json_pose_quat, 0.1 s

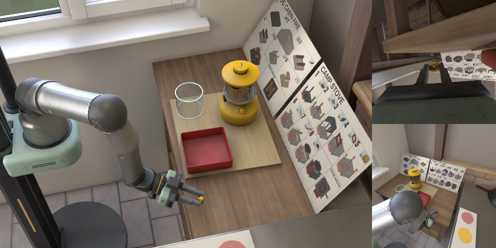R 488 -307 850, 86 -41 -29, 43 90 -1, 26. Base. Camera 329 -1199 2209, 10 66 -74, 98 -20 -5
{"arm": {"position": [0.488, -0.307, 0.850], "rotation": [0.579, 0.176, 0.785, -0.133], "gripper": 0.026}, "base": [0.000, 0.000, 0.000]}

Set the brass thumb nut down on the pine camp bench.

{"arm": {"position": [0.486, -0.307, 0.844], "rotation": [0.593, 0.175, 0.774, -0.135], "gripper": 0.021}}
